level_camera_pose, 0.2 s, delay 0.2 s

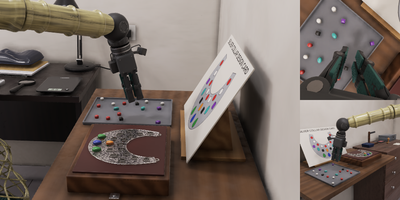R -52 449 1259, 24 97 7, 30 0 -95, 21. Base. Camera 1380, 0 35 94, 100 -1 0
R487612565524597507530500405021 B500500500

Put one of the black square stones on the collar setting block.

R484615563523597508529501404021
